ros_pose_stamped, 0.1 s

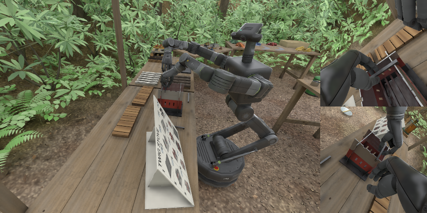R 538 -154 218, -1 0 -100, 8 100 0, 15, tips 15 32 125, 21 62 126, 5 61 125, -12 62 121, -28 64 109. L 563 22 188, 5 0 -100, -97 23 -5, 7, tips 15 -35 125, 23 -58 126, 7 -57 126, -10 -43 56, -22 -42 51. Base. Camera 653 953 644, -4 -83 -56, -100 3 4
right_pose: {position: {x: 0.5379, y: -0.1542, z: 0.2182}, orientation: {x: -0.039, y: -0.999, z: 0.002, w: 0.003}}
right_gripper: {position: 0.0148}
right_thumb: {thumb_x: 0.0151, thumb_y: 0.0318, thumb_z: 0.1247}
right_index: {index_x: 0.0210, index_y: 0.0616, index_z: 0.1256}
right_middle: {middle_x: 0.0045, middle_y: 0.0615, middle_z: 0.1253}
right_ring: {ring_x: -0.0122, ring_y: 0.0621, ring_z: 0.1212}
right_little: {little_x: -0.0277, little_y: 0.0643, little_z: 0.1090}
left_pose: {position: {x: 0.5629, y: 0.0215, z: 0.1884}, orientation: {x: -0.622, y: 0.783, z: -0.014, w: 0.020}}
left_gripper: {position: 0.0075}
left_thumb: {thumb_x: 0.0145, thumb_y: -0.0354, thumb_z: 0.1251}
left_index: {index_x: 0.0233, index_y: -0.0584, index_z: 0.1255}
left_middle: {middle_x: 0.0067, middle_y: -0.0574, middle_z: 0.1257}
left_ring: {ring_x: -0.0103, ring_y: -0.0430, ring_z: 0.0561}
left_little: {little_x: -0.0221, little_y: -0.0421, little_z: 0.0507}
base: {forward: 0.0000, left: 0.0000, turn_left: 0.000}

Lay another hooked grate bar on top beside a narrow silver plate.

right_pose: {position: {x: 0.5380, y: -0.1541, z: 0.2182}, orientation: {x: -0.039, y: -0.999, z: 0.002, w: 0.003}}
right_thumb: {thumb_x: 0.0152, thumb_y: 0.0315, thumb_z: 0.1246}
right_middle: {middle_x: 0.0050, middle_y: 0.0615, middle_z: 0.1253}
right_little: {little_x: -0.0278, little_y: 0.0643, little_z: 0.1089}
left_pose: {position: {x: 0.5626, y: 0.0222, z: 0.2062}, orientation: {x: -0.622, y: 0.783, z: -0.013, w: 0.020}}
left_gripper: {position: 0.0139}
left_thumb: {thumb_x: 0.0145, thumb_y: -0.0314, thumb_z: 0.1250}
left_index: {index_x: 0.0234, index_y: -0.0614, index_z: 0.1256}
left_middle: {middle_x: 0.0068, middle_y: -0.0624, middle_z: 0.1257}
left_ring: {ring_x: -0.0103, ring_y: -0.0410, ring_z: 0.0591}
left_little: {little_x: -0.0221, little_y: -0.0401, little_z: 0.0537}
base: {forward: 0.0000, left: -0.0001, turn_left: 0.000}
